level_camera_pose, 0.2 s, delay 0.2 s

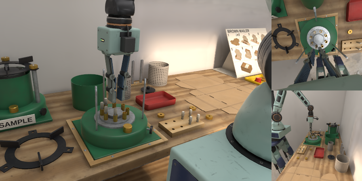R -41 248 562, -2 100 -2, 79 3 62, 17. Base. Camera 398, 2 39 92, 100 -5 0
R490562391498600498579503562017 B500500500

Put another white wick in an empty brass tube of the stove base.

R500562405498600500579502562022
